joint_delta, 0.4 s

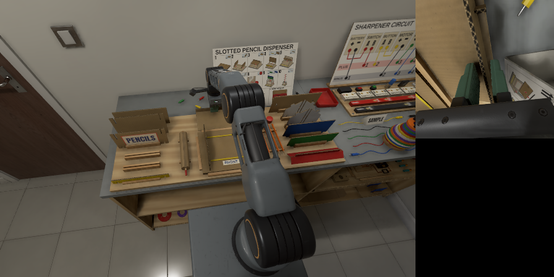R joints -3 66 54 0 60 -87, 669 32 67, 0 0 -100, 100 -1 0, 20. Torso joints 586. Base. Head -8 55. Camera 12 156 753, 57 -8 -82, -14 -99 0

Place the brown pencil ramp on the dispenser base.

R499503501500496501481 B500500500 E500500
